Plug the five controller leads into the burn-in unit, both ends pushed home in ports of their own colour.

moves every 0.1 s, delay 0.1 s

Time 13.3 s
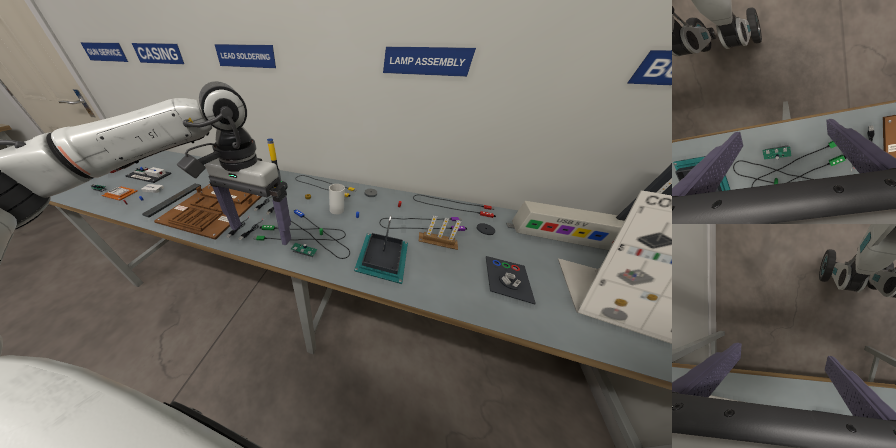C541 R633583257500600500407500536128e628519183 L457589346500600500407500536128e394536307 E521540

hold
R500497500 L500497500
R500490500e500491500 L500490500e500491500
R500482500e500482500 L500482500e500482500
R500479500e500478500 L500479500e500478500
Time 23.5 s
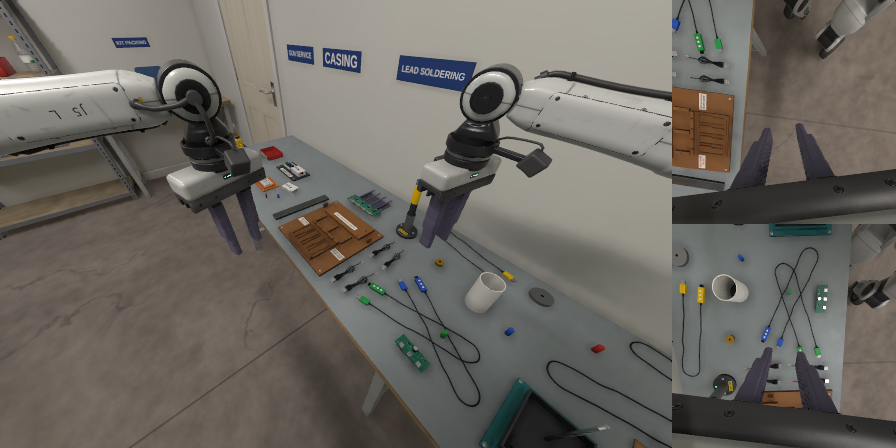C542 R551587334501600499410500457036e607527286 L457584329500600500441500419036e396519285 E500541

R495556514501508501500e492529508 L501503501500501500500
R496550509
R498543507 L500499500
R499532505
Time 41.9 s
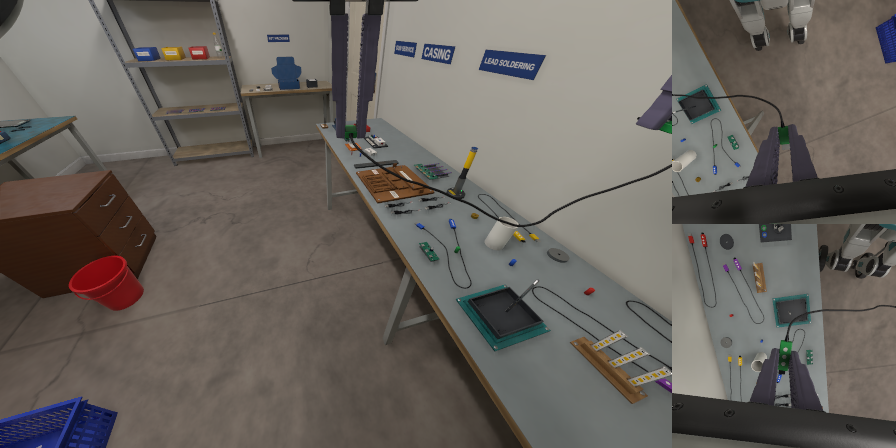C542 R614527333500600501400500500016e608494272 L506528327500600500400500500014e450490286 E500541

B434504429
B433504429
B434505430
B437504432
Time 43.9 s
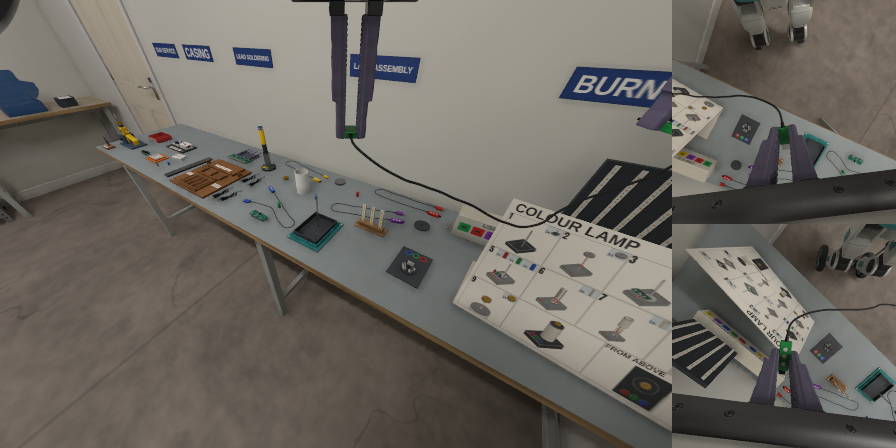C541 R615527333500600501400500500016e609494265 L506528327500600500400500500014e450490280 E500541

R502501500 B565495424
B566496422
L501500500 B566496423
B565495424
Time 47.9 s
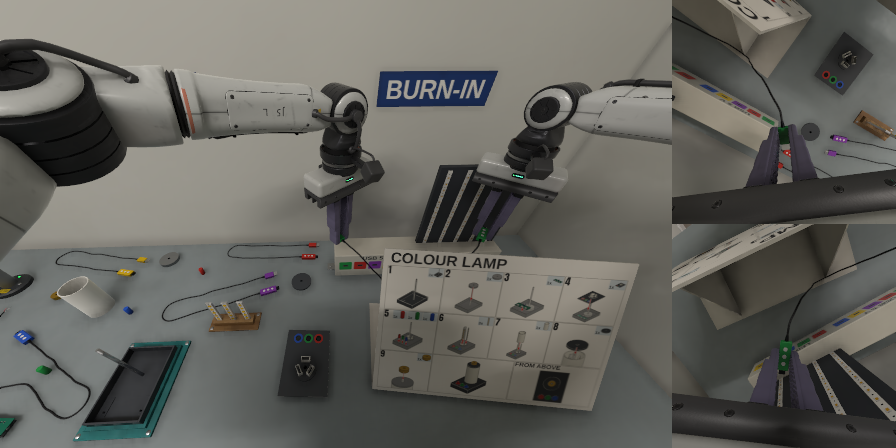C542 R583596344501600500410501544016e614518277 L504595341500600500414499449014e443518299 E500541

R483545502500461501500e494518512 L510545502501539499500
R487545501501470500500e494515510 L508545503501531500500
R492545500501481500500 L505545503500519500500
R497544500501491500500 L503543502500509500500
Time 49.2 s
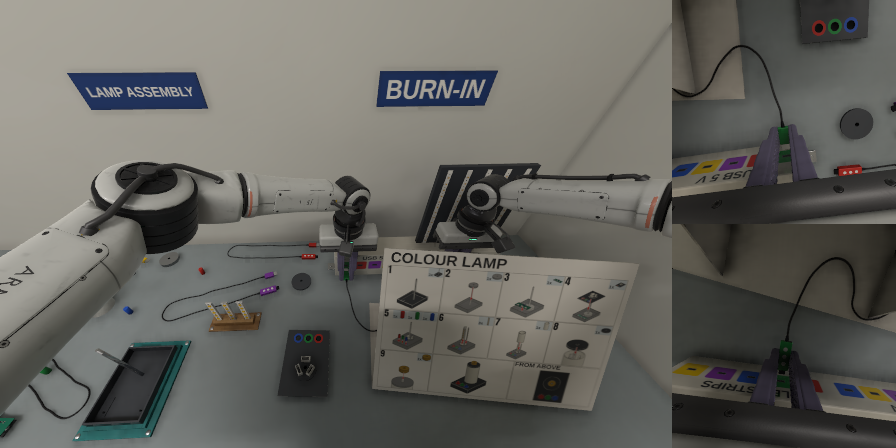C542 R577630345500600500400500496016e610533284 L508629342500600500400500496014e449539302 E500541

R500500507 L500500506499499500500
R499500508 L501500507
R499500507500501500500 L501500507500500500500
R499500507 L500500507
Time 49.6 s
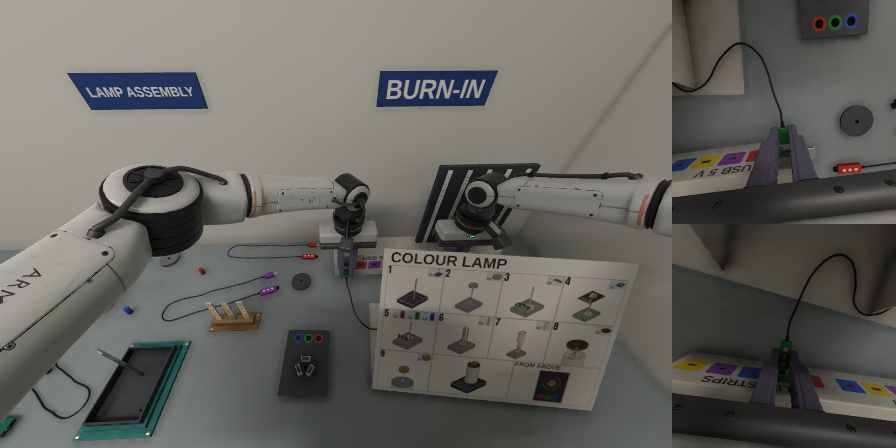C542 R577630347500600500400500496016e609533285 L508629344500600499400500495014e451540301 E500541

R500500507 L499500507501500500500
R500500509502500500500 L499500510502500500500
R500500512503500500500e497496501 L499500513503500500500
R500500513504500500500 L499500515504500500500
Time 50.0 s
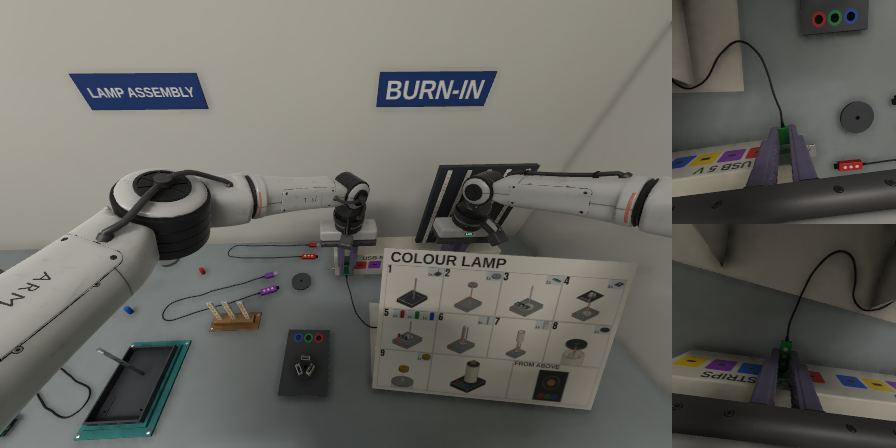C541 R577630349500600500400500497016e607534287 L508630347500600499400500496014e452541302 E500541

R500500515504500500500 L499500517505500500500
R500499512 L499500520
L499499522506499499500
L499499522
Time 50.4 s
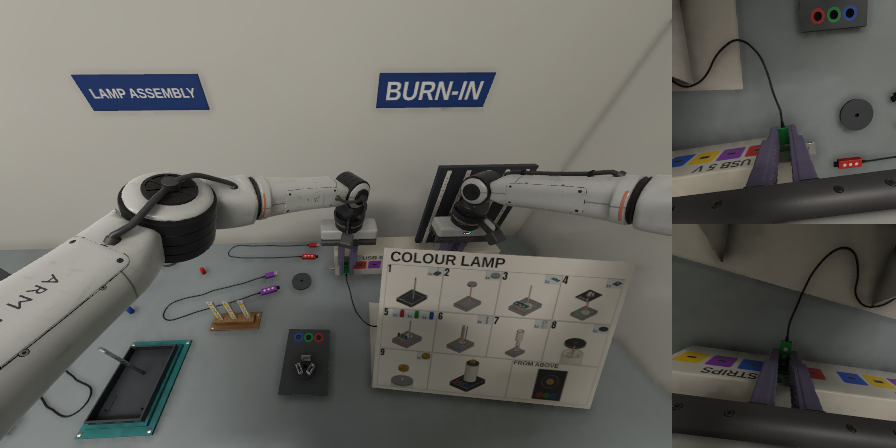C541 R577630351500600500400500496016e606534289 L508630348499600499400499496014e454542302 E500541

hold
L499499518
hold
L499499517
R500499508503500500500 L499499512504500500500
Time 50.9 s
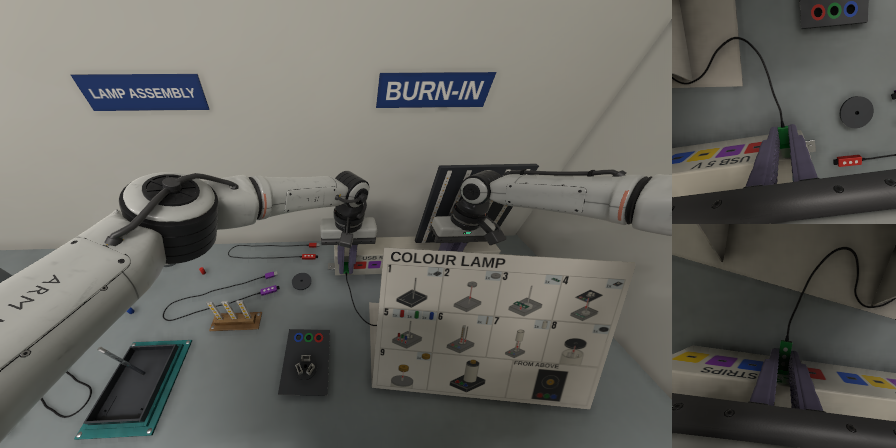C541 R577630351500600500400500496016e606534289 L508630349500600500400500496014e454542302 E500541

R500499503501500500500 L500499506502500500500
R500499500 L500499502501499499500
R500500499500501500500 L500499499500499499500
R500500498
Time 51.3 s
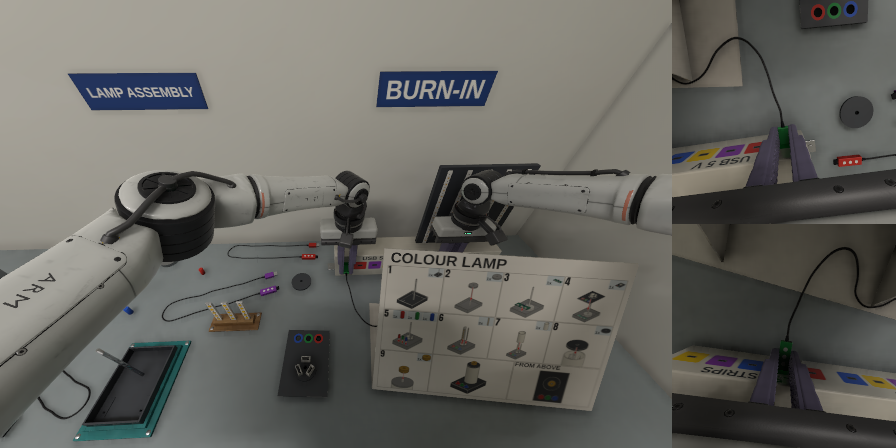C542 R576630350500600500400500496016e607533287 L508630348500600500400500496014e453541301 E500541

L500499499
hold
L500499499500500500500
hold
R500500498500500500516 L500499499500500500517
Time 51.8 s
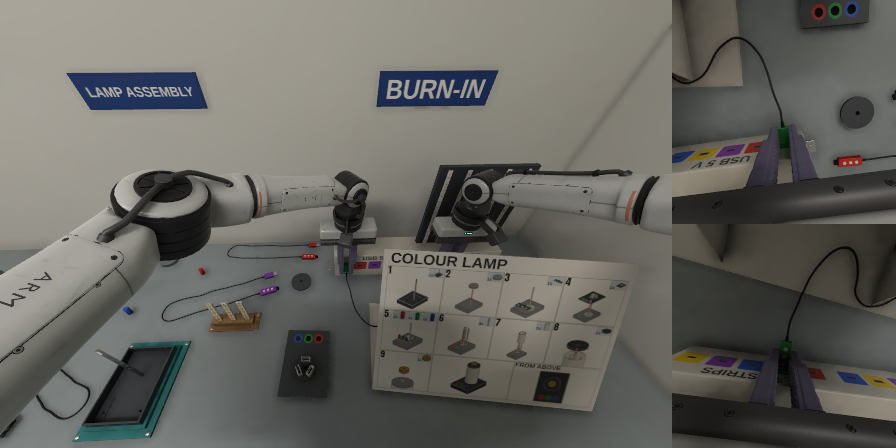C542 R576630350500600501400500497016e607533287 L508630347500600500400500496014e452541301 E500541

hold
hold
R500499498499500500500
L500500499
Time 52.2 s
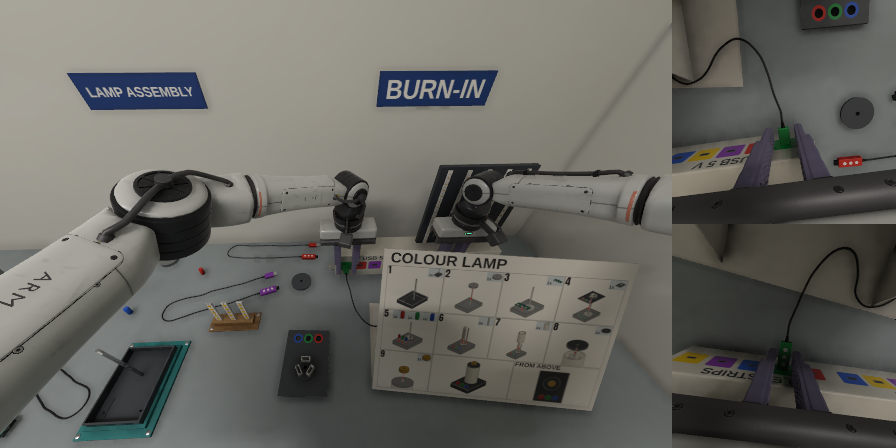C542 R576630349500600501400500496032e607533287 L508629347500600500400500496031e452541301 E500541

hold
R500500500 L500500500
R500495499 L499494500
R500487499 L499487500
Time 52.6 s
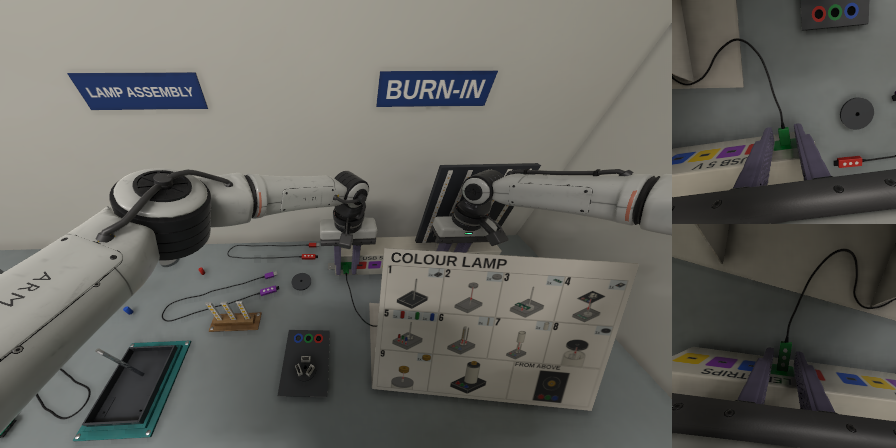C542 R576629349500600500400500496032e607533287 L508628347500600500400500496031e452540301 E500541

R498474498 L496475498
R496462496 L492464495e485474501
R492451492499500501500e505475491 L486452493e479465500
R488444487e505472489 L480446490
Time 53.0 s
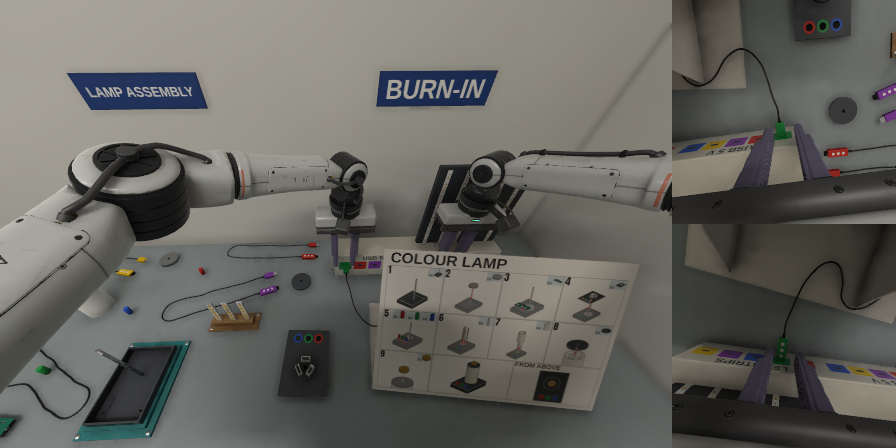C542 R575613347500600500400500496032e609525284 L504613345500600500400500496031e445529301 E500541

R484442482e505473488 L473445486
R480443478500501500500e504475488 L466448482499501500500
R476445475e501474489 L461452480
R474446472499501500500e498474490 L458455478499501501500
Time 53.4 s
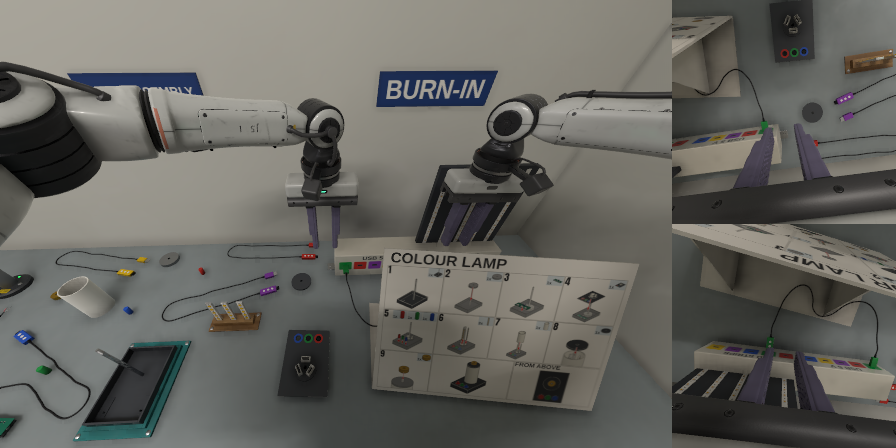C542 R568591340499600501400499497032e611516279 L493593339501600501400501497031e432518299 E500541

R473447471e495475491 L456456477499501501500
R472449471499501500500e493476492 L455457477
R473452472499501500500e491477493 L454457477499501500500
R476456474499501500500e490478494 L455458477499502500500
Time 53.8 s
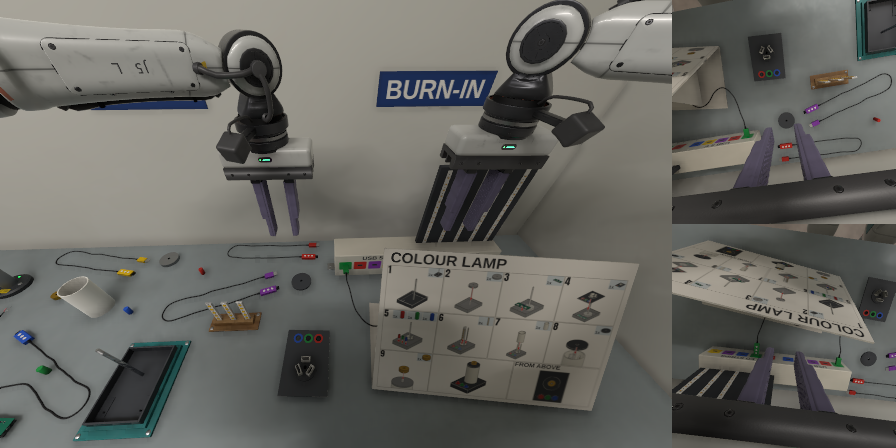C542 R554565326500600500400500499032e609502274 L471571328501600501400501498031e408505286 E500541

R482466480 L458461479
R488478487 L464466482499501501500
R494490494 L474475487
R498497499 L483484492
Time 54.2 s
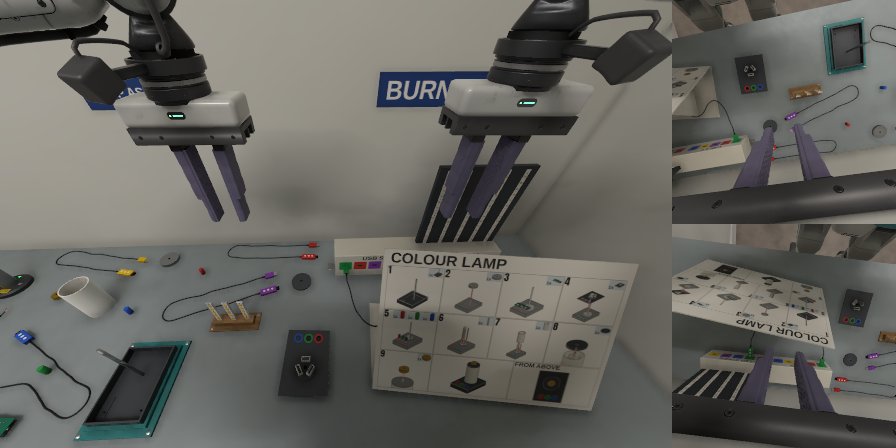C542 R549555319500600500400500499032e607497272 L456556320501600501400501500031e396502276 E500541

L492492496
hold
R500500500
hold
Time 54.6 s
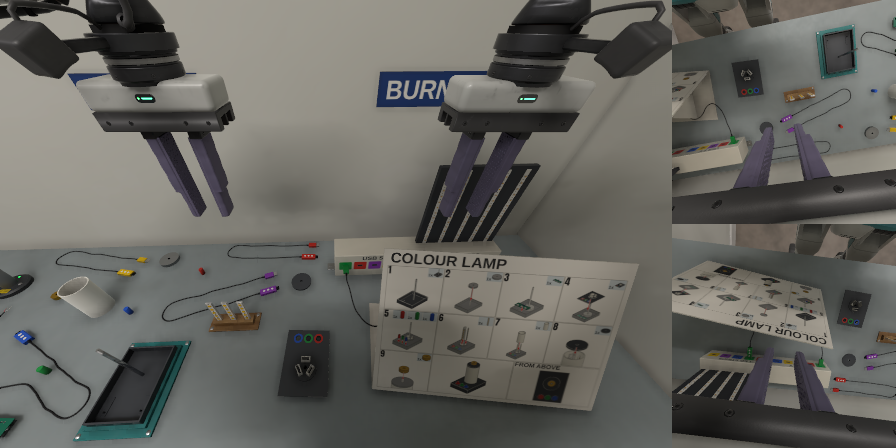C542 R549554319500600500400500499032e606497272 L453554319500600500400500500031e394502275 E500541

B500500501
B500500511
B500500528
R498500501 L498500500 B500500545
B500500555
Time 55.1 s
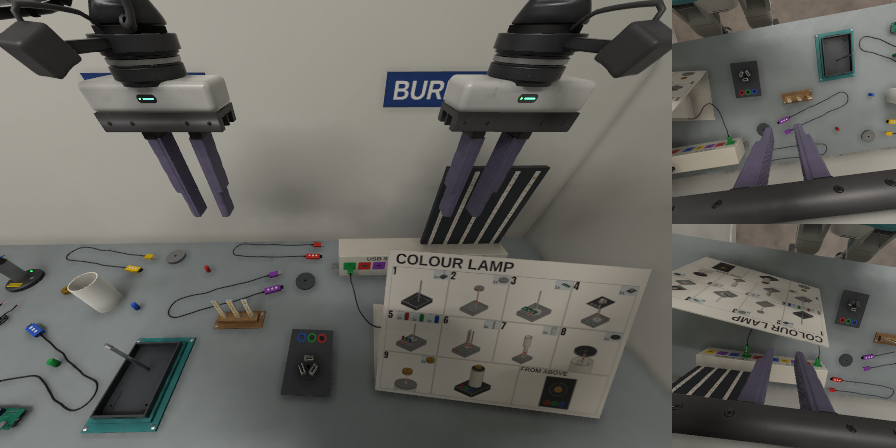C542 R548554319499600500400499499032e605497275 L453554319500600500400500500031e393502273 E500541

L498500500 B500500558
B500500552
B500500539
L501500500 B500500521
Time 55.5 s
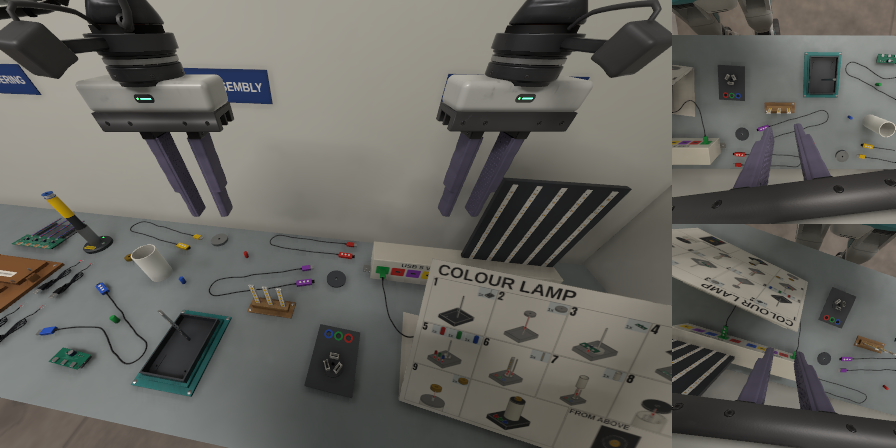C542 R548554319500600499400500499032e606497273 L453554319500600500400500500031e394502275 E500541

hold
R502500499 L502500500
hold
hold
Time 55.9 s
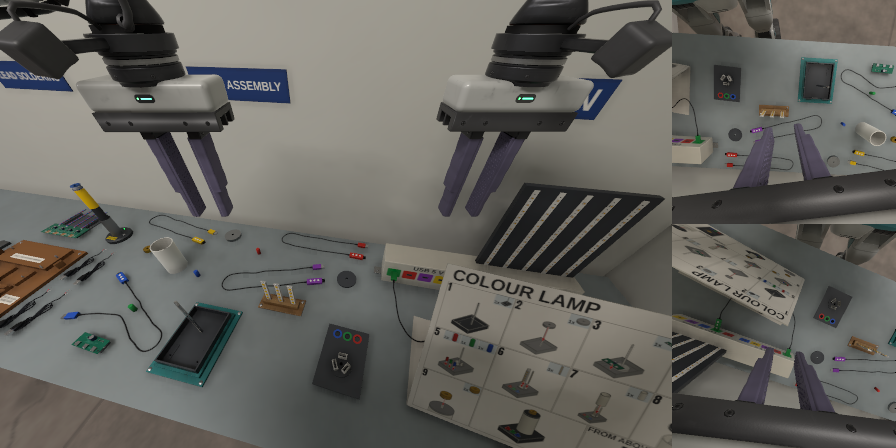C542 R548554319500600500400500499032e606497272 L453554319500600500400500500031e394502275 E500541

hold
R499505499500506500504 L501502502500494500504
R498511499500514500500 L503504504500486500500
R495520498500525500500 L506508507500475500500
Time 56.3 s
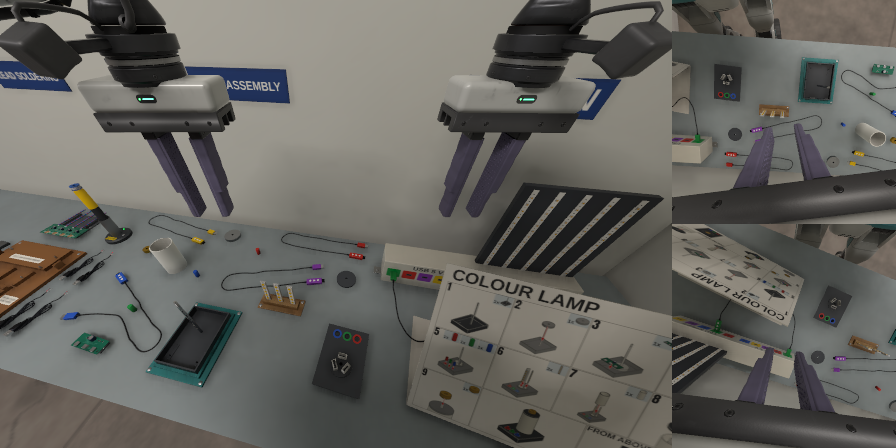C542 R548555319500600500400500503032e607498272 L454555320500600500400500496031e395502275 E500541

R493527497500535500500 L508511509500465500500
R492533497500542500500e497498501 L509513511500458500500e510494504
R491536497500547500500e494496502 L510514512500453500500e512493504
R490536496500549500500e493498504 L510513512500451500500e513494505
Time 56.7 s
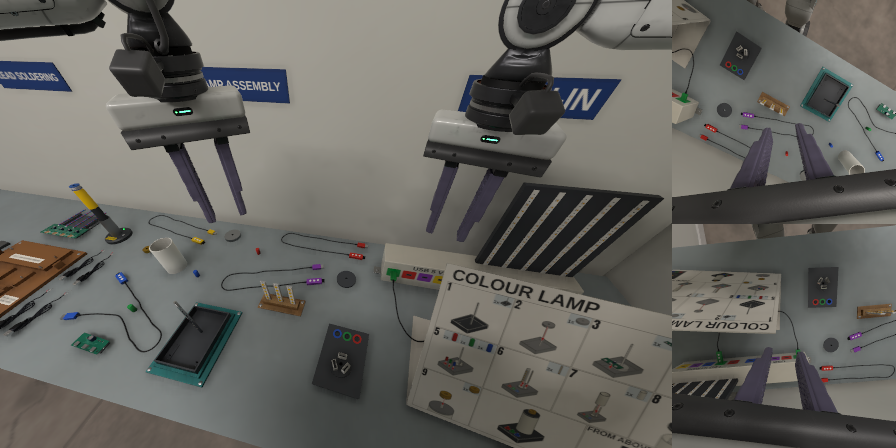C542 R546566318500600500413500550036e606498273 L457559323500600500414500449035e398500277 E500541

R491536496500548500500e492499506 L510514513500451500500e513495506
R492532496500542500500e492498506 L510514513501451500500e513495506
R493526497500534500500e493498505 L511514513501451500500e514496506
R496517498501523500500 L511514513501451500500e515497506
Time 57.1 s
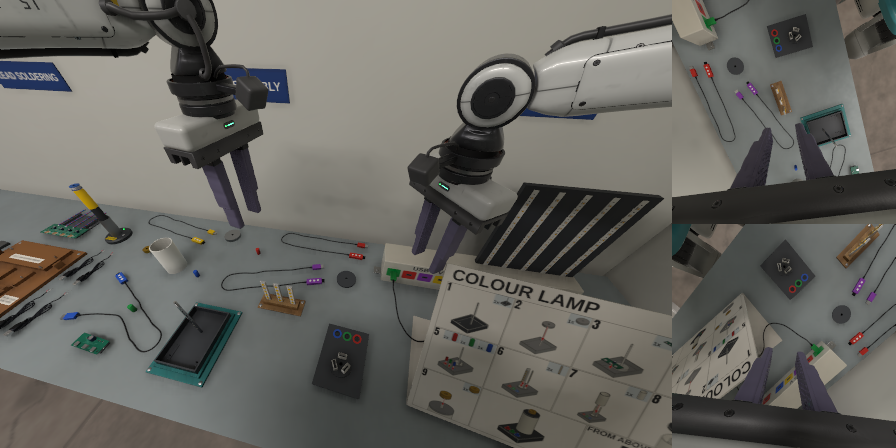C542 R542582316501600500466501594036e602497276 L461566329499600499471499404035e404498280 E500541

R498509499501514500500 L511515513501452500500e515497506
R499503499500506501500 L510514512500452499500e516497507
L510514512500451499500e516497506
R500501500500500500500 L510514512501451500500e518498507
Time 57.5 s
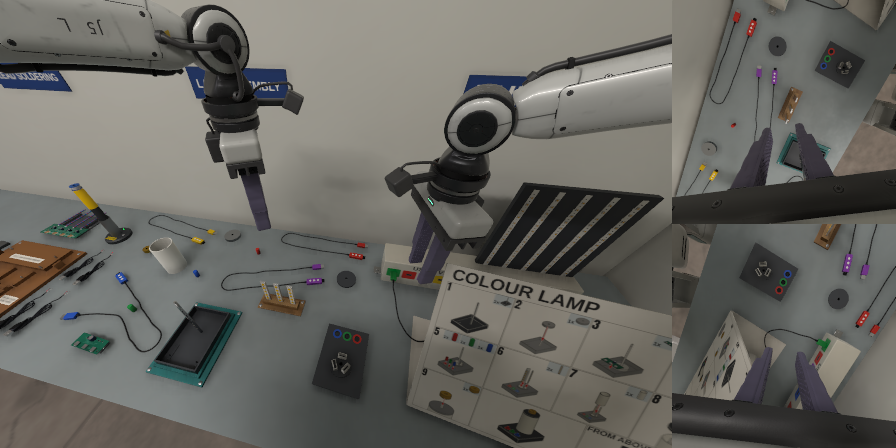C542 R540587316500600500490500599036e600496277 L466572334500600499543500410035e412497283 E500541

L511514513501451500500e519498506
L511514513501451500500e516504508
L510515513500451500500e514508510
L510515513500451500500e512511511
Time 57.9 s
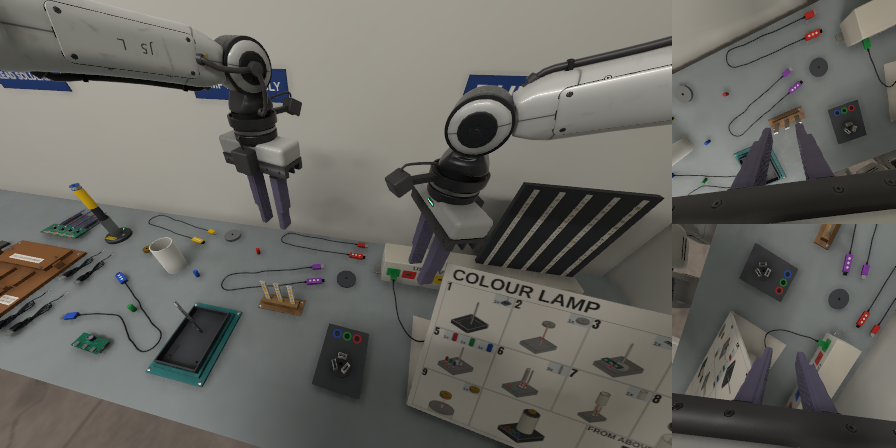C542 R540587315500600500490500599036e600496277 L470578340500600500593500463035e420497287 E500541

L510514513501451500500e512510510
R500500500 L510515512501451500500e514509509
L510515512500451500500e514511509
L511514513500452500500e514513509
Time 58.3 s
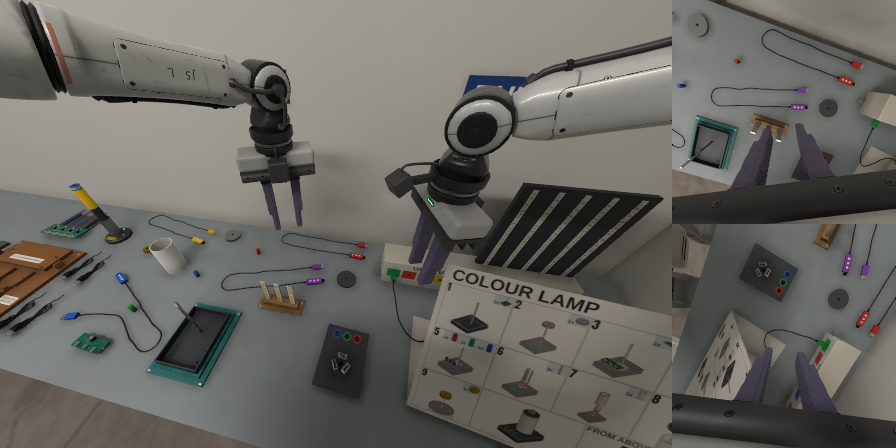C542 R540587316500600500490500599036e600496277 L475585346500600500593500536035e426501291 E500541

L511514513501452500500e513514509
L510515512501451500500e515512508
L510516512500452500500e514515508
L509519512500458500500e513518509
